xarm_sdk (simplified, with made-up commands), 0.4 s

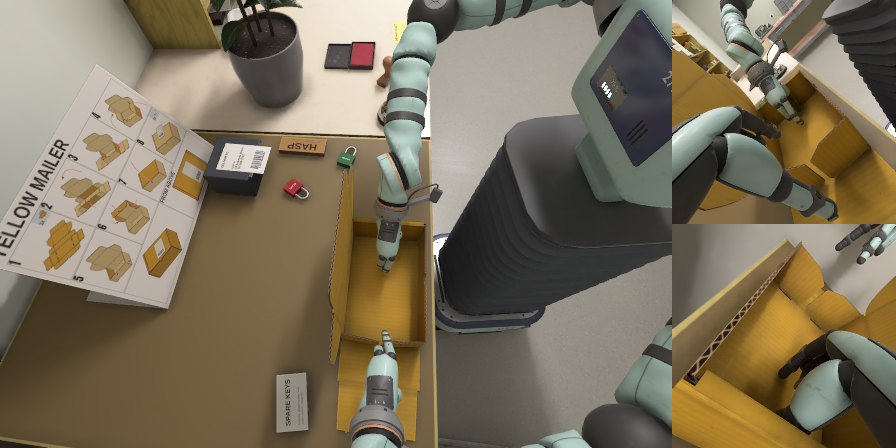R 447 133 15, 0 0 -100, 31 95 0, 25, tips 13 13 104, 13 65 105, 5 37 62. L 481 352 110, -8 -20 -98, 6 98 -20, 54, tips 22 4 105, 13 -89 104, 5 -37 67. Base. Camera 520 371 680, 5 -44 -90, -100 4 -7
right.set_servo_cartesian([447.3, 132.9, 14.8, 179.9, -0.1, 161.7])
right.set_gripper_position(265)
right.move_thumb(12.6, 12.9, 104.3)
right.move_index(13.0, 64.8, 105.1)
right.move_middle(4.8, 36.5, 62.3)
left.set_servo_cartesian([481.3, 351.6, 110.2, -168.3, -4.0, 175.6])
left.set_gripper_position(569)
left.move_thumb(22.3, 3.6, 105.4)
left.move_index(13.1, -89.4, 103.7)
left.move_middle(5.1, -36.6, 66.9)
base.move(0.0, 0.0, 0.0)

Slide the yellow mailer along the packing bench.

right.set_servo_cartesian([445.5, 118.7, 9.4, 180.4, 0.0, 161.7])
right.set_gripper_position(286)
right.move_thumb(12.7, 13.2, 104.4)
right.move_index(12.0, 67.7, 106.1)
right.move_middle(4.7, 36.4, 62.7)
left.set_servo_cartesian([482.2, 347.3, 103.3, -168.4, -3.8, 175.3])
left.set_gripper_position(474)
left.move_thumb(12.8, -2.1, 99.9)
left.move_index(12.5, -79.0, 102.5)
left.move_middle(5.0, -36.2, 62.6)
base.move(-0.1, 0.2, 0.0)
